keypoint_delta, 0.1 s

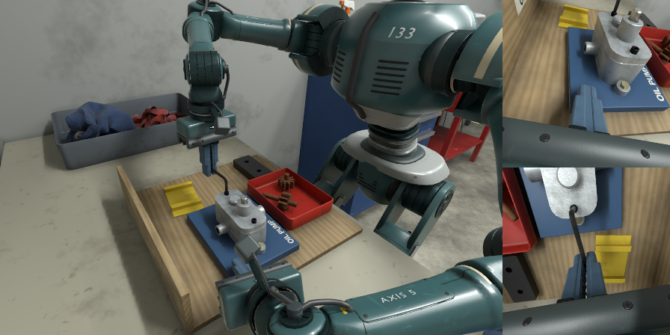R -87 317 525, -2 100 0, -77 -1 -63, 4. L -17 390 327, -33 44 83, 93 2 36, 0. Base. Camera 432, 0 51 86, 100 -1 0

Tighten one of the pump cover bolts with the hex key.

R502502501500500497505500506 L501515502508507498500508495 B500500500
